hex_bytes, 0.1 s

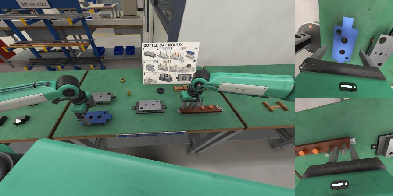R 241 494 347, 1 100 1, -100 1 -5, 36. L -315 481 290, 0 100 0, -5 0 100, 107. Camera 550, 0 77 64, 100 0 0

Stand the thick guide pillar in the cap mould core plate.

800803809800800800AD5800800800800800800070
